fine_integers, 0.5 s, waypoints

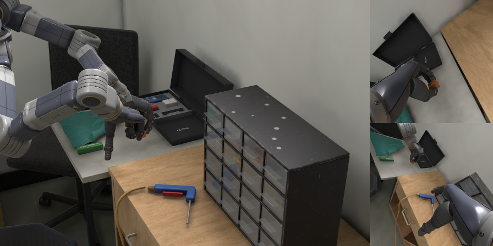R 407 -523 225, 0 0 -100, 67 74 0, 96, tips 15 -12 123, 23 106 124, 6 106 125, -10 40 66, -22 39 60. L 498 -141 47, 0 0 -100, -91 -42 0, 16, tips 15 -31 124, 24 -63 125, 6 -62 125, -10 -40 59, -21 -40 54. Base. Camera 314 -1838 996, 17 86 -48, 98 -19 0
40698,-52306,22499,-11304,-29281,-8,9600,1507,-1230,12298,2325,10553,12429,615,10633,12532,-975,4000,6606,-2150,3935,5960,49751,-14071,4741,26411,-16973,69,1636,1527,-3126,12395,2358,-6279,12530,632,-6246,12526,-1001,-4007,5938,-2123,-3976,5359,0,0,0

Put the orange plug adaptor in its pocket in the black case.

40699,-52294,22506,-11351,-29362,141,9600,1492,-1200,12307,2261,10566,12424,545,10634,12532,-978,4004,6599,-2138,3941,5958,54003,-2673,5741,26338,-17125,-54,176,1719,-4770,11865,2259,-5565,12281,543,-5431,12196,-1000,-4179,5610,-2154,-4156,5060,-45,-18,2
